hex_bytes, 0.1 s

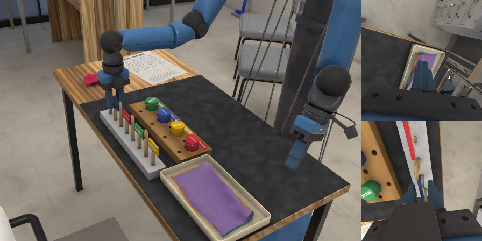R -188 691 1122, 0 100 0, -85 1 -53, 27. L 314 602 731, -30 91 -28, -68 -41 -61, 0. Base. Camera 790, 3 56 83, 100 -6 0

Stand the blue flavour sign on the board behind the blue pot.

800800800800800800C50800800800800800800FFF800800800
